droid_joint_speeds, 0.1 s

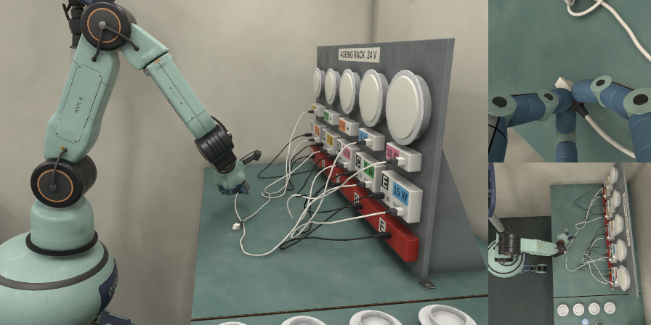R joints 1 7 130 -105 -42 -141, 393 155 857, 25 64 -73, -14 -72 -68, 5, tips 0 -6 141, 12 4 144, -12 3 144. Torso joints 128. Base. Camera 349 -893 1252, 6 96 -29, 100 -7 -4

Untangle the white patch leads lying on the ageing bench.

[0.04, 0.35, -0.26, -0.49, -0.39, -0.09, 1.00, 0.000, 0.000, 0.000, 0.000, 0.000, 0.000, 0.000, 0.000, 0.000, 0.000, 0.000, 0.000, 0.00]
